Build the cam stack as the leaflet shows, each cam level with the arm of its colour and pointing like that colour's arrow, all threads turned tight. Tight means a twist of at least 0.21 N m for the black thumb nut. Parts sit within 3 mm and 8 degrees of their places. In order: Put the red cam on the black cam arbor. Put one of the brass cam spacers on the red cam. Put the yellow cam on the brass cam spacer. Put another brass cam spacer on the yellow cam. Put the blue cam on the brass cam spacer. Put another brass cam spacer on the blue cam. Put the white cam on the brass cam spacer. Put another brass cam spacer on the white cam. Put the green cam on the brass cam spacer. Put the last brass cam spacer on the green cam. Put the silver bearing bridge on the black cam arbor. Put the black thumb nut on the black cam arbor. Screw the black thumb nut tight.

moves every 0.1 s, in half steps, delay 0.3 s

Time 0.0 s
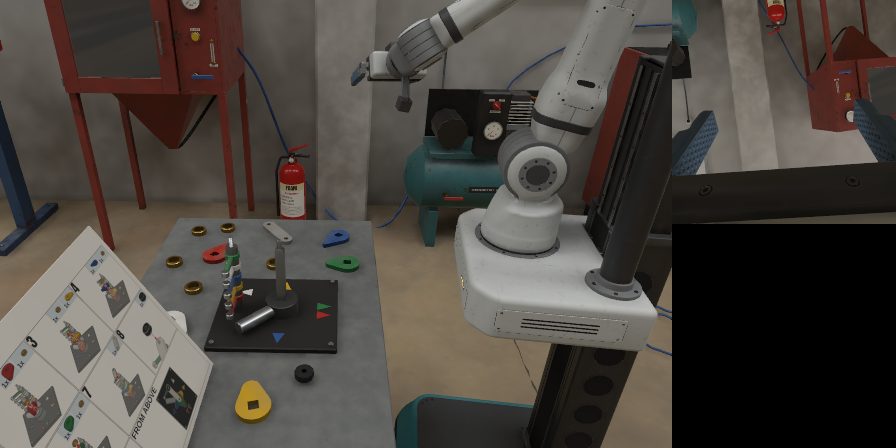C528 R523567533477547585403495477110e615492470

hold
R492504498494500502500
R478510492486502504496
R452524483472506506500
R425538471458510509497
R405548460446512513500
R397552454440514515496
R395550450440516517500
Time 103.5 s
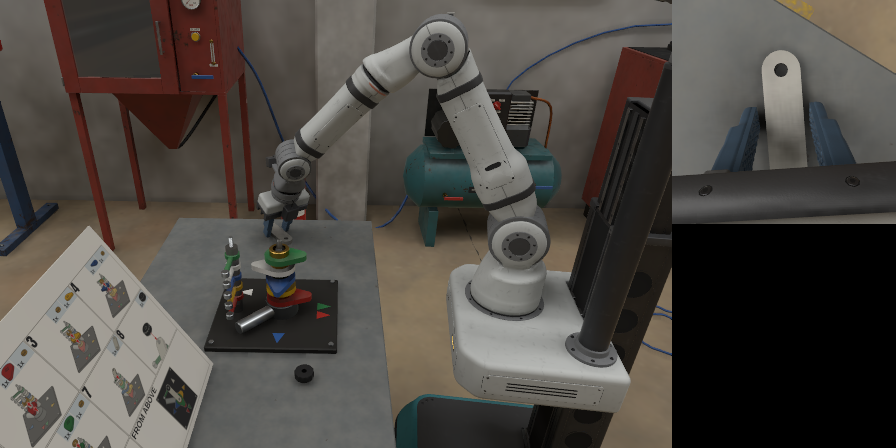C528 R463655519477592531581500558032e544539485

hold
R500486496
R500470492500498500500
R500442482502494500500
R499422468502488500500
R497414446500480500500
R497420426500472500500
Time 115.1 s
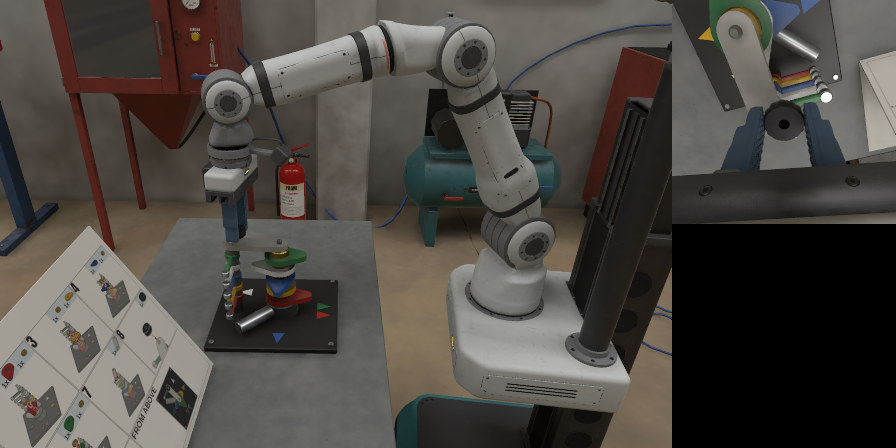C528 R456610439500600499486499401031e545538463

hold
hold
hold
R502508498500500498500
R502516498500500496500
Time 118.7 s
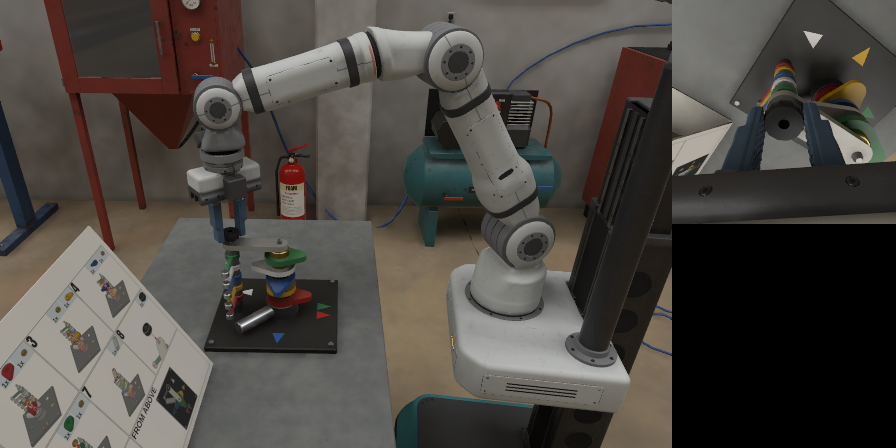C528 R454614441500600499589500546030e543540463

R502502498498626498500
R502502498498624498500
R502502498500612498500
R502502498500588496510
R502502498500522498509
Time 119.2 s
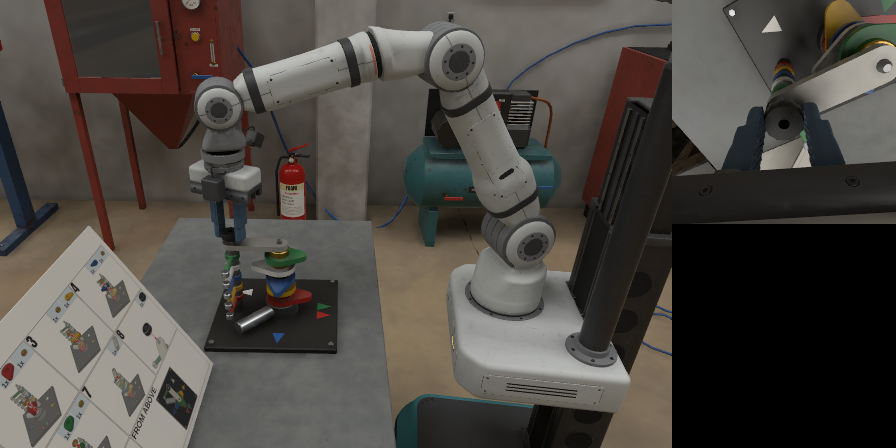C528 R454614441500600499582499443030e543539463

R502502498498454498500
R500500500498402500500
R500500502500382500500
R500500500500374502500
R500500498500372502500
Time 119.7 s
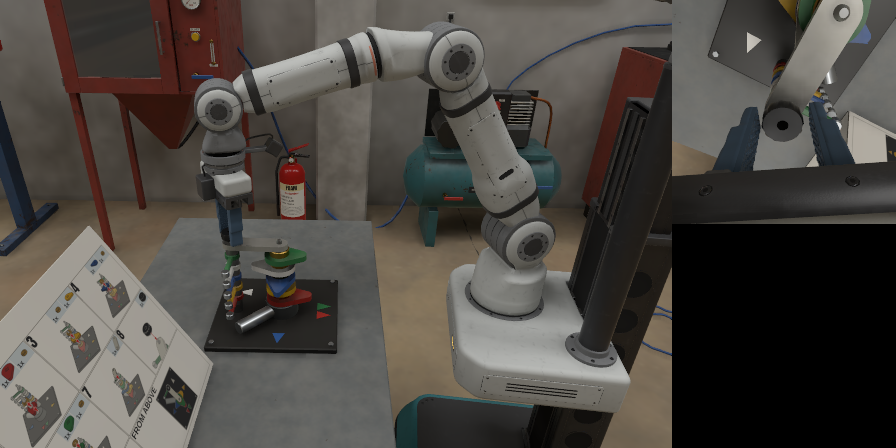C528 R454614441501600499566498425039e543540463

R500498500500370502500
R500500500500370500500
R500500500500370500500
R500500500500372500500
R500498502500372502500
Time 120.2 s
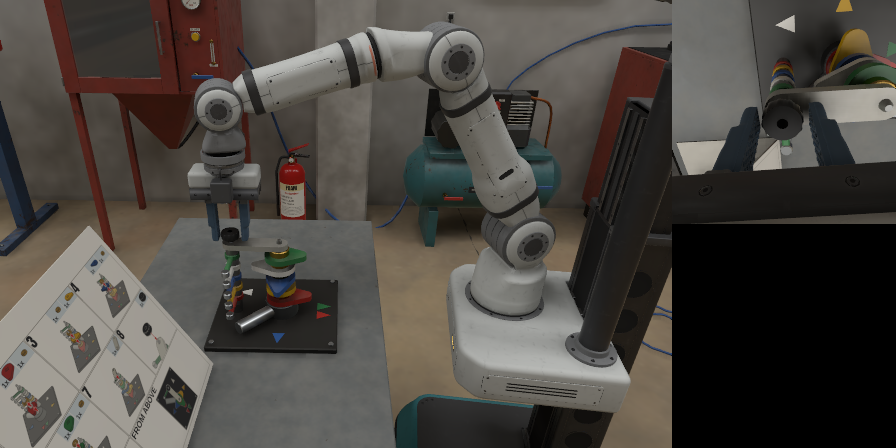C528 R454614441501600499597500524039e543540463

R502498500500372502500
R500500500500370500500
R500500500500370500500
R500500500500372500500
R500500500498372502500
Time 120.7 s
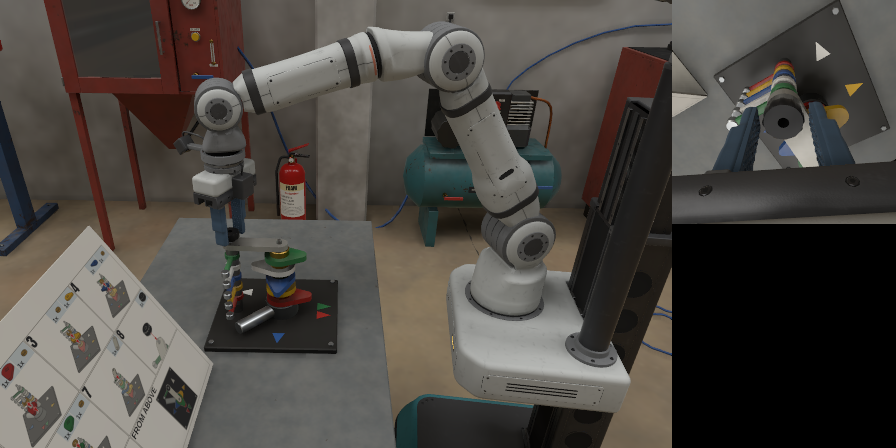C528 R454614441501600499522501598039e543540463

R500500500500370502500
R500500500500370502500
R502498500500372500500
R500500500500372500500
R500500502500372502500
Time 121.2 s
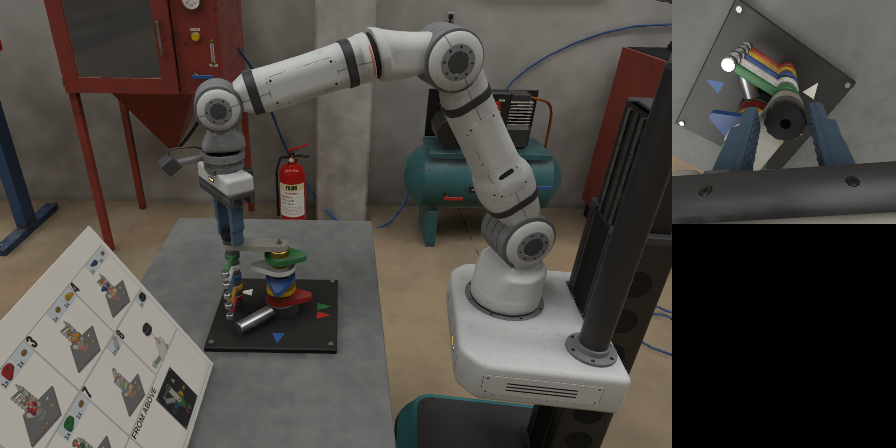C528 R454615441501600499422501563039e543540463

R500500500500370502500
R502498500500370502500
R500500500500374502500
R500500500500386502500
R500500500500406500485
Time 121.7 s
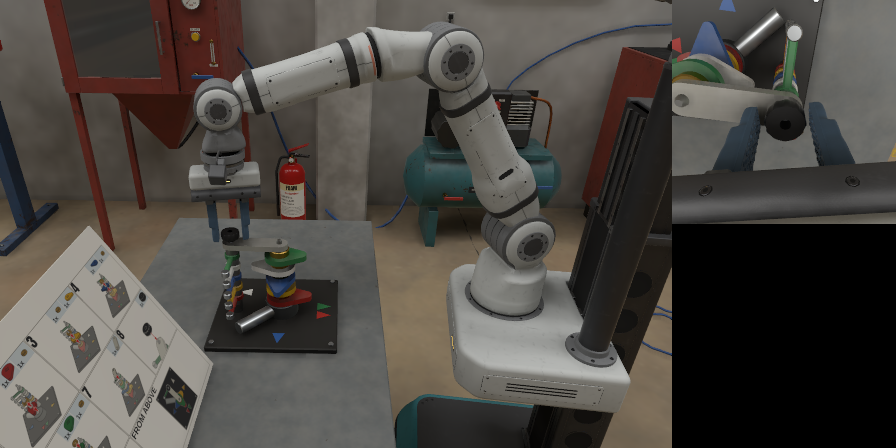C528 R454614441501600499409500458039e543540463

R500500500500442500500
hold
hold
hold
R500498500500500500500
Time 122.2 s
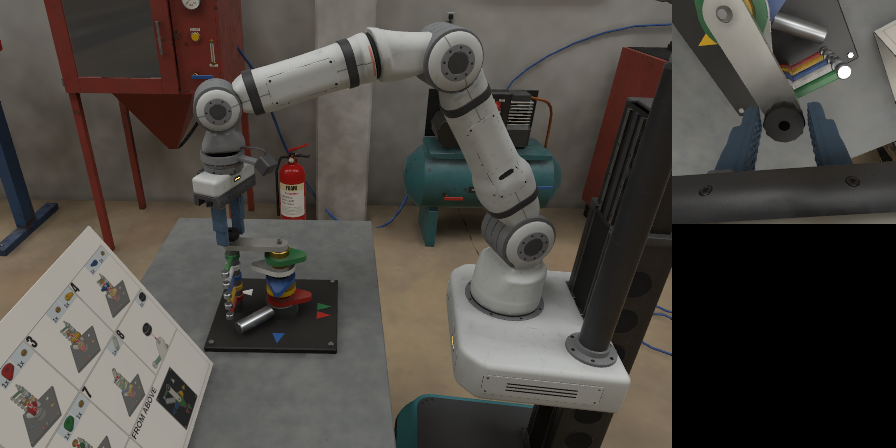C528 R454615441501600499464499407030e543540463

R500498500500500500493
R500498500500500500504
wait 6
R500496500
hold
hold
R500496500500534500500
R500496500500572500500
R502496500500604500500
R502496500500618498500
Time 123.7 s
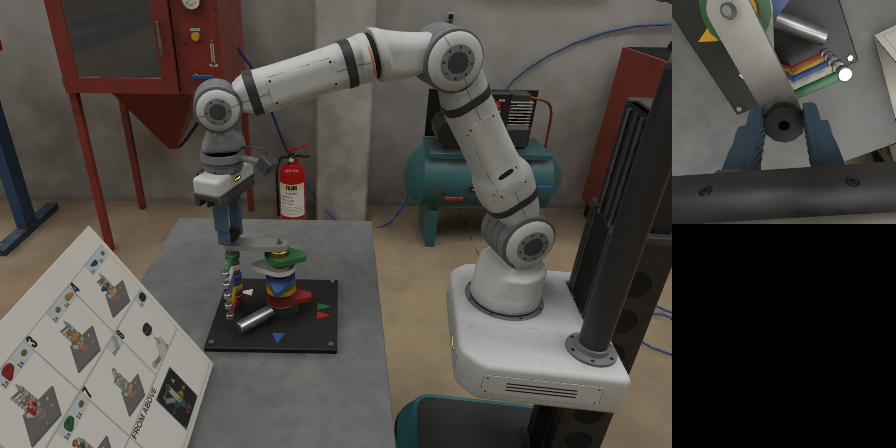C528 R454615441501600499451499413029e542540463

R502496500500626498500
R502496500500628498500
R502496500500630498500
R502496500500630498500
R502496500500630498500
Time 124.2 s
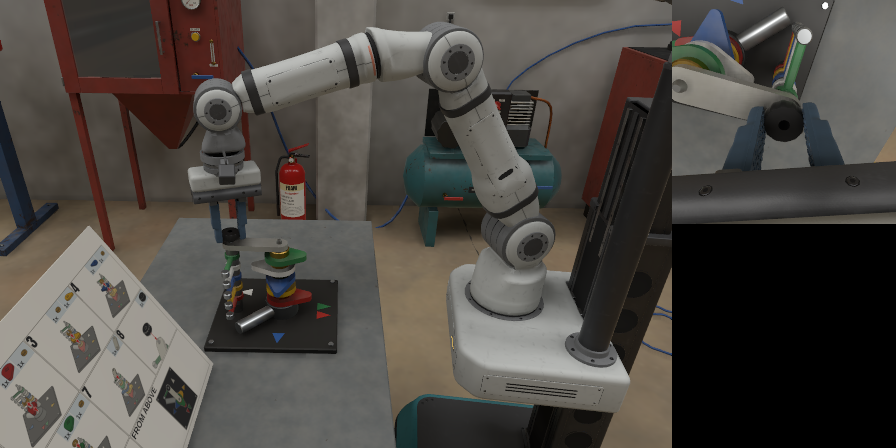C528 R454615441501600498401500486029e543540463

R502496500500628498500
R504496500500628496500
R504496500500628496500
R504496500498630496500
R504496500498630498500
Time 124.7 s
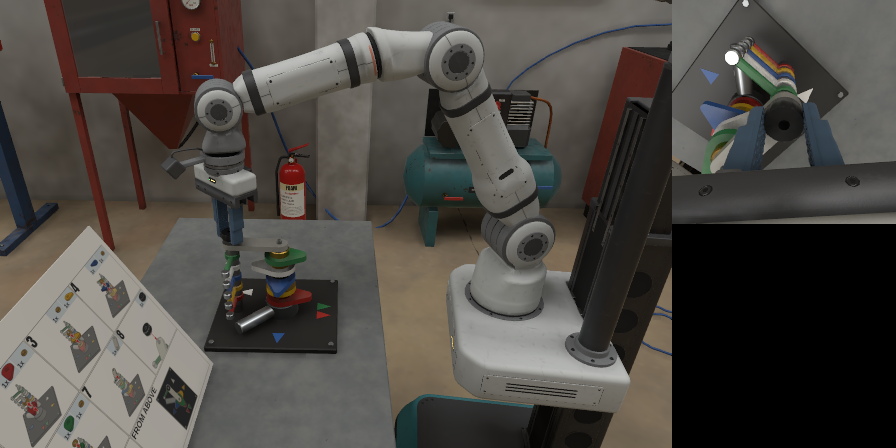C528 R453615441500600499453501588029e543540463

R504498500500630498500
R504498500500630498500
R504498500498630498500
R504498498498628498500
R504498498498628498500
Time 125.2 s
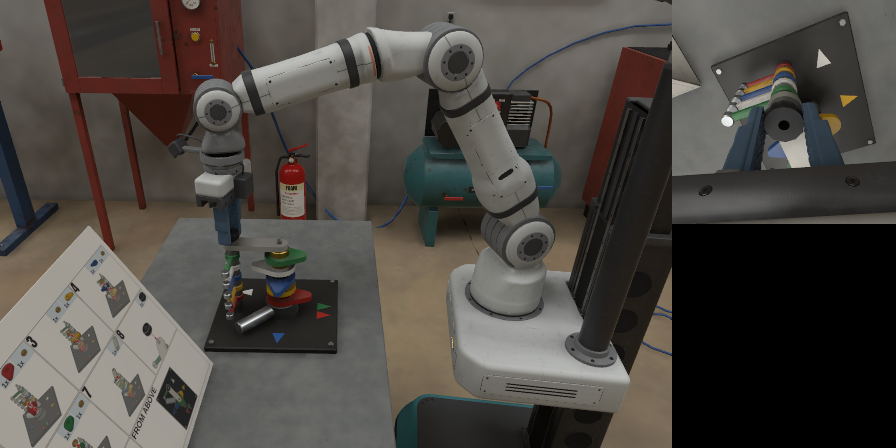C528 R453615441500600499549500587029e543540463

R504498498498630498500
R504498498498630498500
R502498498498630498500
R502496498500628498500
R502498498500626498500
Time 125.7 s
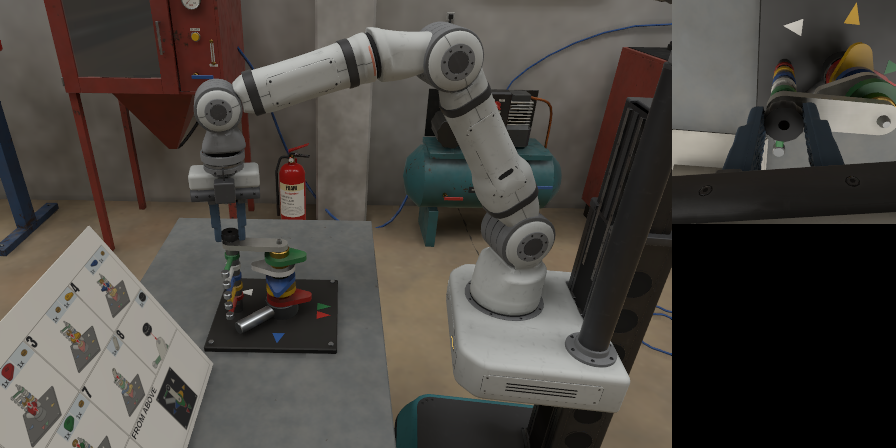C528 R454615441500600499600499495029e543540463

R502498498500614498500
R502498498498590498510
R502498498498524498500
R502498498500456500500
R500500500500404500500
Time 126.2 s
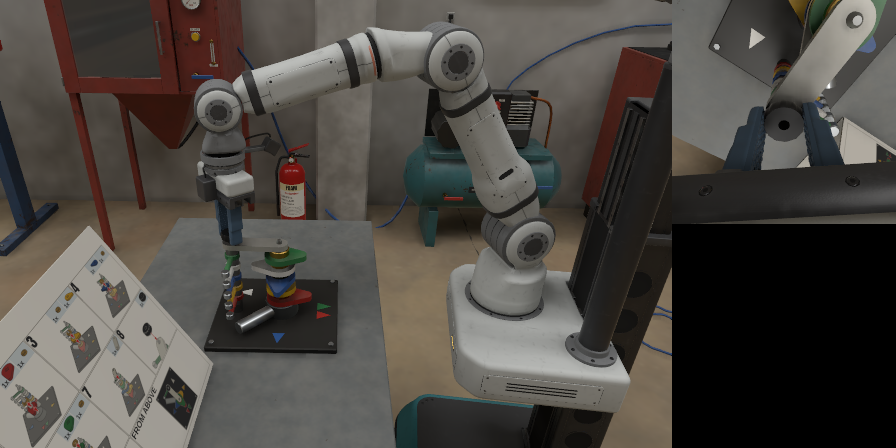C528 R454615441501600499551499414029e543540463

R500500500500382500500
R500500502500372500500
R500500502500370502500
R500500500498370502500
R500498500500372500500
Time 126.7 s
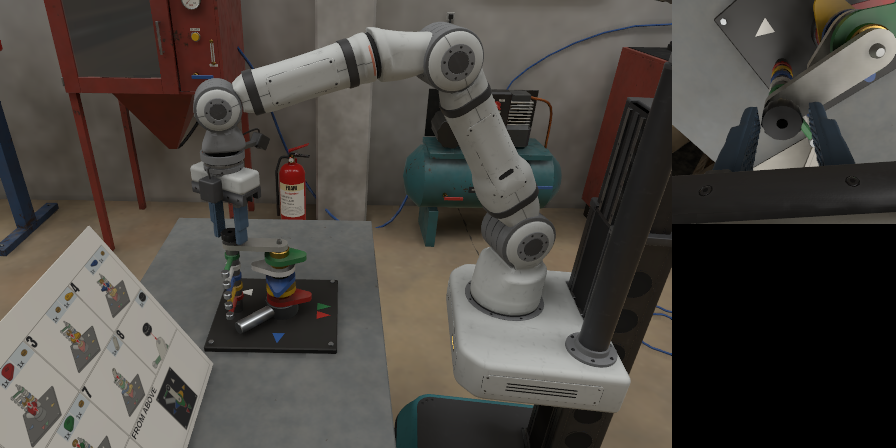C528 R454615441501600499598499480039e542540463

R500500500500372500500
R500500500500372502500
R502500500500370502500
R502498500500370502500
R500500500500370500500
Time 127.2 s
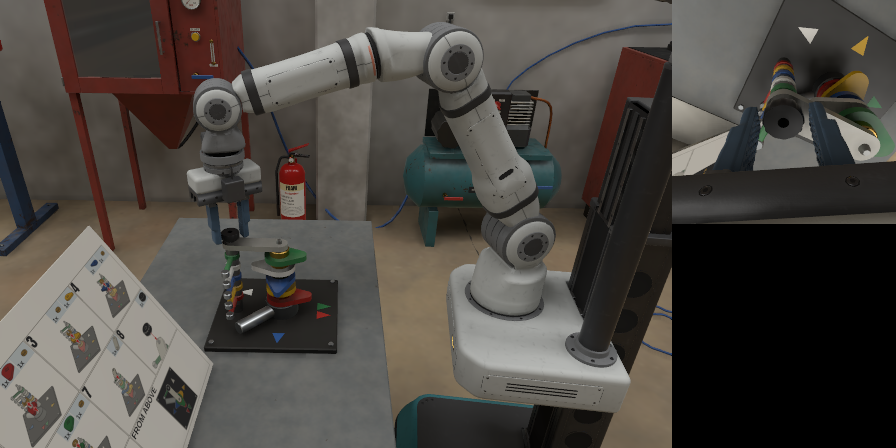C528 R454615441501600499570500571039e542540463

R500500500500372500500
R500500500500372500500
R500498500500372502500
R500498500500372502500
R500500500500370502500
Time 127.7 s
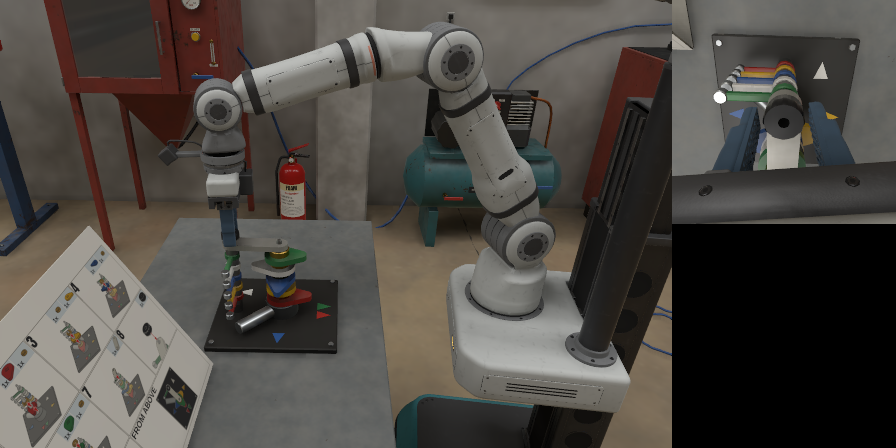C528 R454615441501600499467502595039e543540463

R500500500500370500500
R500500500500372500500
R500500500500372502500
R502498500500370502500
R500498500500370502500
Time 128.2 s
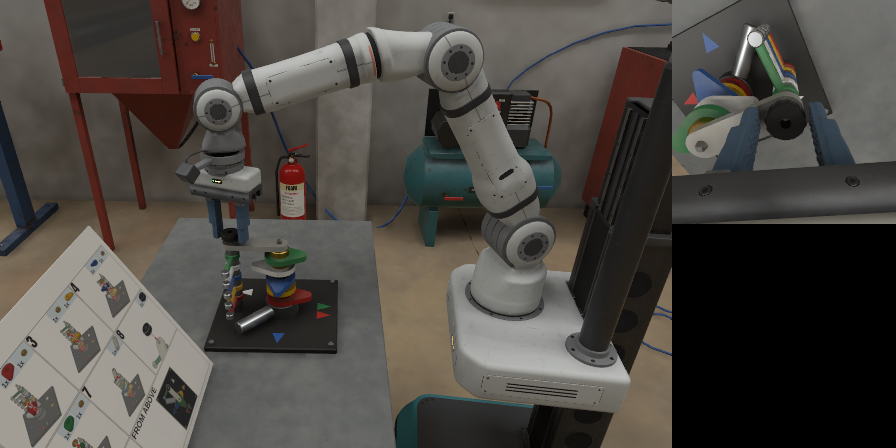C528 R454615441501600499400501502039e542540463

R500500500500374500500
R500500500500386500500
R500500500500406502485
R500500500498442502500
hold
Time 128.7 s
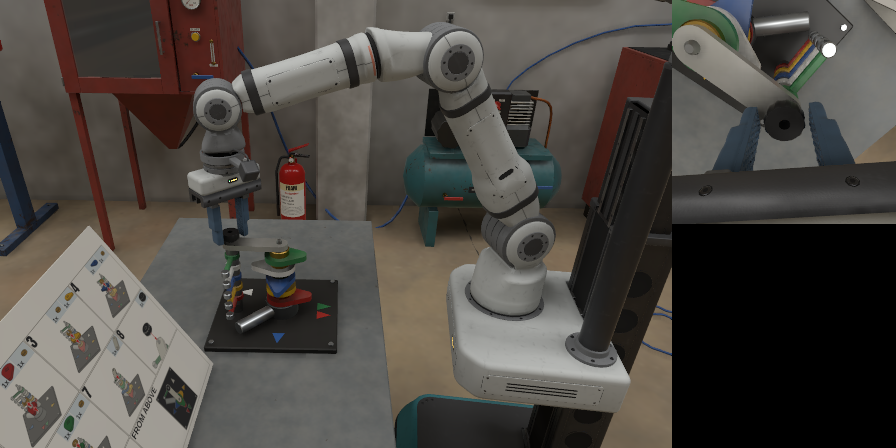C528 R454615441501600499441500419039e542540463

hold
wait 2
R500498500500500500493
R500498500500500500504
hold
hold
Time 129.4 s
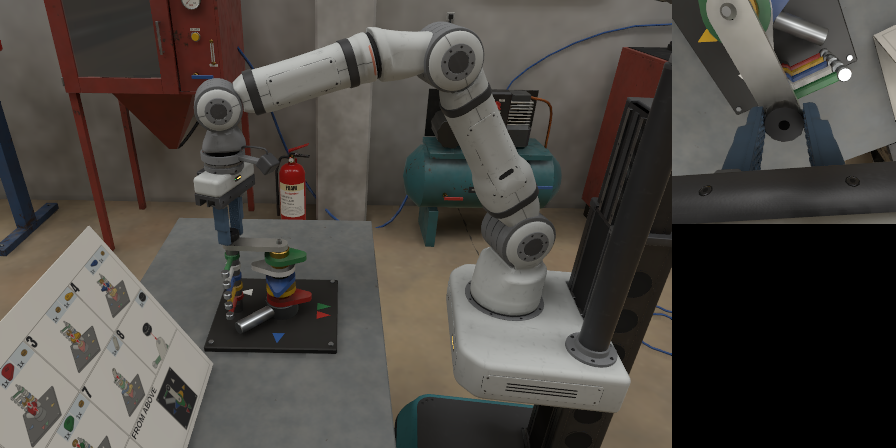C528 R454615441501600498464499407030e543540463

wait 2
R500498500500534500500
R500500500500572498500
R500500500500604498500
R500498500502618498500
R500498502502626498500
R502500502500628498500
R502500502500630498500
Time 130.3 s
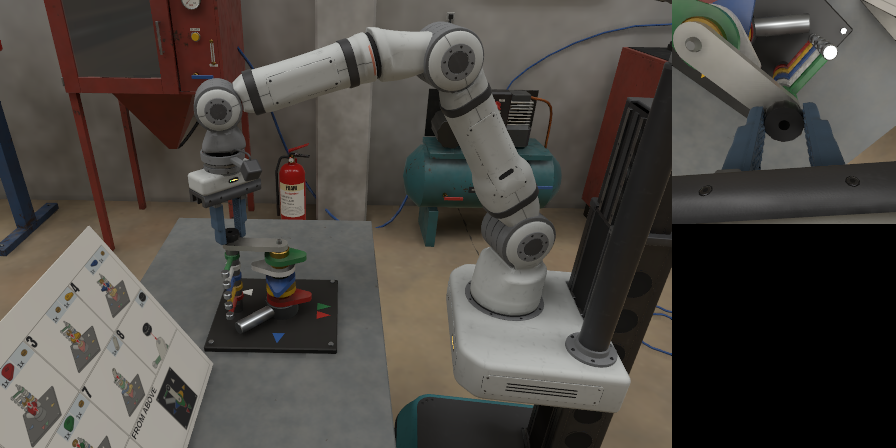C528 R454615441501600499411500455030e543540463

R502500502500630498500
R502500502500630496500
R504500502500628496500
R504500502500628496500
R504500500500630498500
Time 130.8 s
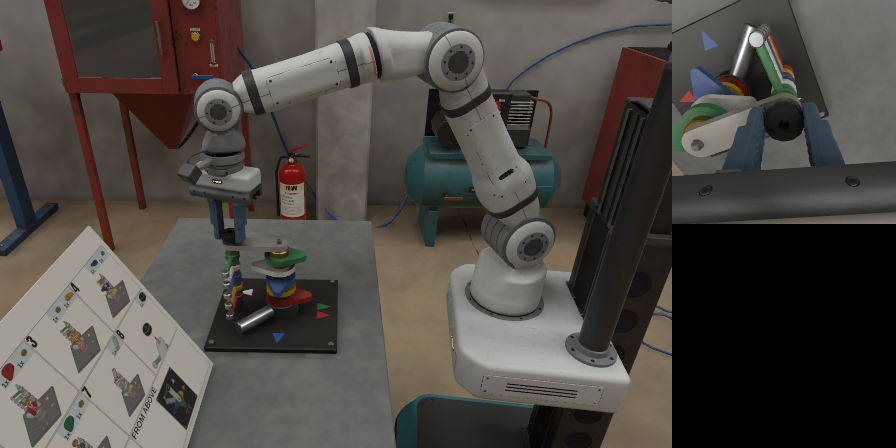C528 R454615441501600498420501560030e543540463

R504500500500630498500
R504500500500630498500
R504500500500628498500
R504500500500628498500
R504500500500630498500
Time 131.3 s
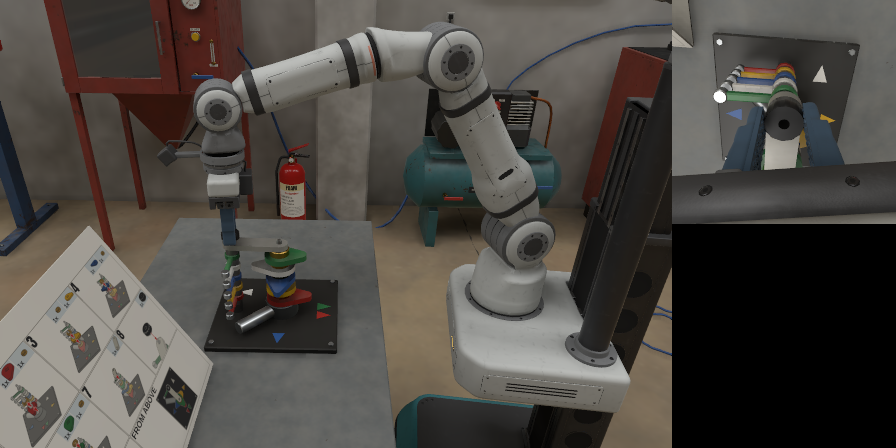C528 R453615441500600499507501600029e543540463

R504500498498630498500
R504500498498630498500
R504500498498628498500
R504500498500628496500
R502500498500628496500
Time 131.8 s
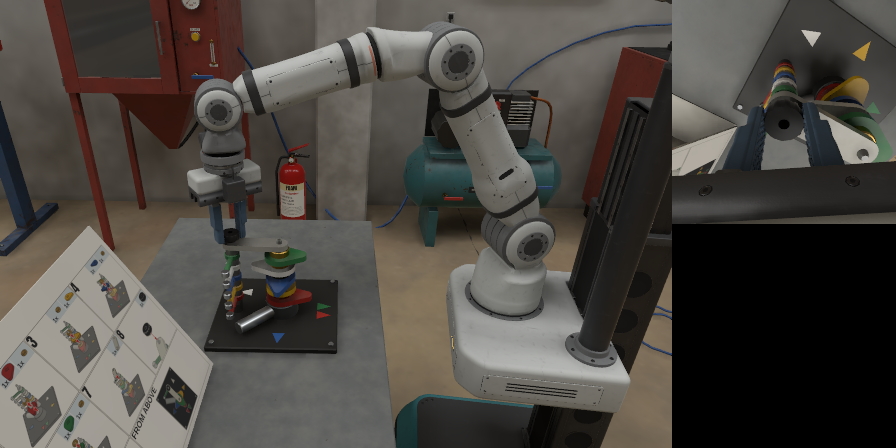C528 R454615441500600499592500539029e543540463

R502500498498630498500
R502500498498628498500
R502500498498614498500
R502500498500590498510
R502500498500524500500
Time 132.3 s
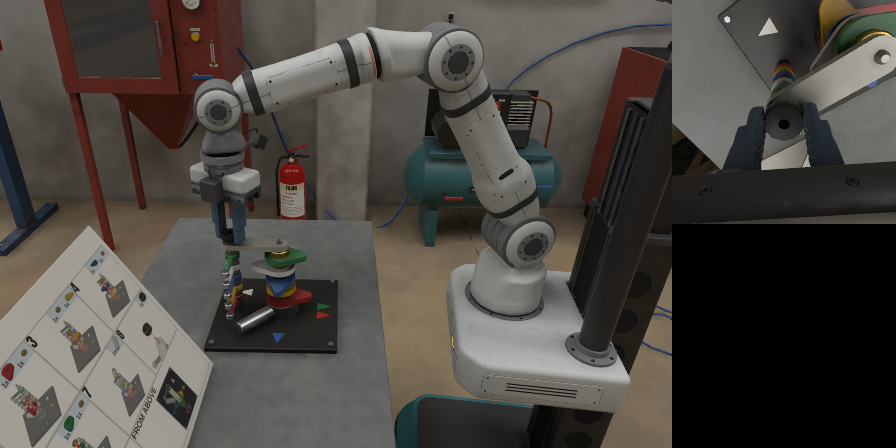C528 R454615441500600499576499435029e543540463

R502500498498456500500
R500500500498404500500
R500500502500382500500
R500500502500372500500
R500498500500370502500
